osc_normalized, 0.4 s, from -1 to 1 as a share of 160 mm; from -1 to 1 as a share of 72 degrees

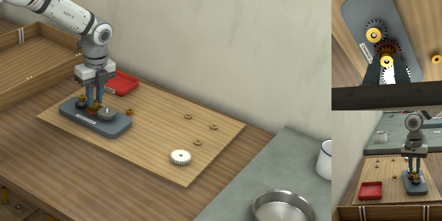R 598 -126 80, 0 1 -100, 95 -30 0, 20. Base. Camera -466 -998 948, 72 43 -54, 55 -83 9

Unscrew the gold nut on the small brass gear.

[0.000, 0.000, 0.000, -0.001, -0.004, 0.661, 0.81, 0.000, 0.000, 0.000]
